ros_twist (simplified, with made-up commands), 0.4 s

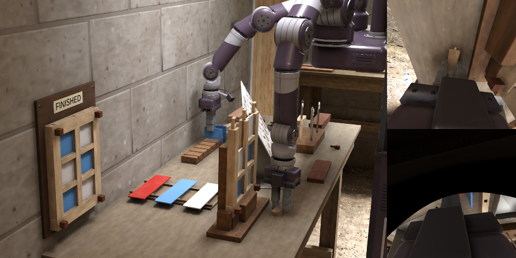R 538 -43 69, -1 -1 -100, -2 -100 1, 4. L 126 483 14, 0 -1 -100, 99 -16 0, 21. Base. Camera -238 2093 710, 36 -89 -27, -93 -37 1

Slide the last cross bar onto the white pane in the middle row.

right_twist: {linear: {x: 0.000, y: 0.000, z: 0.023}, angular: {x: 0.00, y: 0.00, z: 0.00}}
right_gripper: {position: 0.000}
left_twist: {linear: {x: 0.000, y: 0.001, z: 0.032}, angular: {x: 0.00, y: 0.00, z: 0.00}}
left_gripper: {position: 0.016}
cmd_vel: {linear: {x: 0.000, y: 0.000}, angular: {z: 0.000}}
